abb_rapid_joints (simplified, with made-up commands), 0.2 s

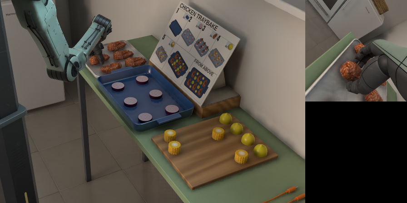R joints -21 17 83 23 -68 -61, 616 287 878, 24 -7 -97, 26 96 0, 53, tips 19 20 149, 30 92 150, 8 92 150, -13 49 79. Torso joints 745. Base. Camera -662 -1079 1900, 64 52 -56, 64 -77 2
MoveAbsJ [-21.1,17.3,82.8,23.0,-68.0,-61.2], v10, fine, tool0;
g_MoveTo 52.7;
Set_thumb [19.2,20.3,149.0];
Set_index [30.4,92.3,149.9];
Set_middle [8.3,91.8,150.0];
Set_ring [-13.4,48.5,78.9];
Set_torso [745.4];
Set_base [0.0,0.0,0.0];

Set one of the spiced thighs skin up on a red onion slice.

MoveAbsJ [-21.1,17.3,83.0,23.0,-68.1,-61.1], v10, fine, tool0;
g_MoveTo 35.1;
Set_thumb [20.2,30.6,147.1];
Set_index [30.3,87.8,149.4];
Set_middle [8.2,88.5,148.6];
Set_ring [-13.4,48.5,75.5];
